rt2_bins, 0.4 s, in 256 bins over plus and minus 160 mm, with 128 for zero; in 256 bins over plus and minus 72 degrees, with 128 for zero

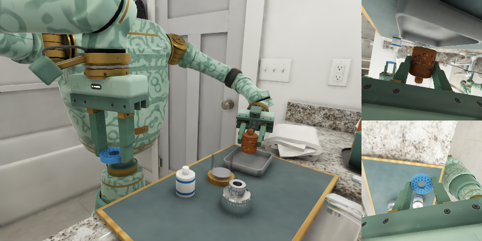R 469 -281 173, 0 1 -100, -94 -34 0, 41. L 496 128 89, 31 -87 -38, 94 34 -1, 43. Base. Camera 781 -445 323, -67 68 -28, 71 70 1

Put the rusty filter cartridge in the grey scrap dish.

0 128 124 127 128 128 128 182 128 128 128 128 128 128 179 128 128 128
